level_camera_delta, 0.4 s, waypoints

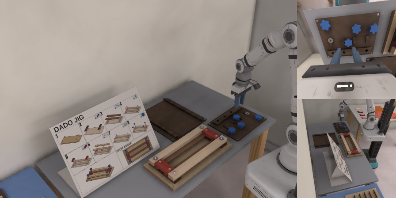R 436 963 1397, -1 100 0, -75 -1 -67, 35. Base. Camera 1922, -2 55 84, 100 4 0

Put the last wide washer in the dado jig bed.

R561544535500500499500 B500500500
